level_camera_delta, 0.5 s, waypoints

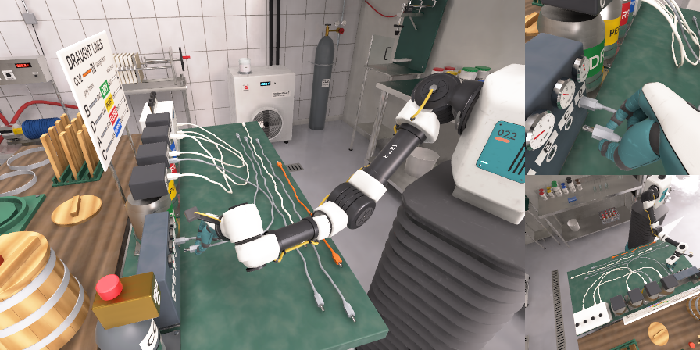R -176 555 484, -48 87 -12, -23 0 97, 5, tips 15 33 124, 16 60 125, 7 45 63, -10 43 56, -22 41 51. Base. Camera 1444, 0 56 83, 100 1 0

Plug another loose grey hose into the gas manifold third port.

R472502493501501497495t502517494i503484494m500500500r500500500l500500500 B500500500
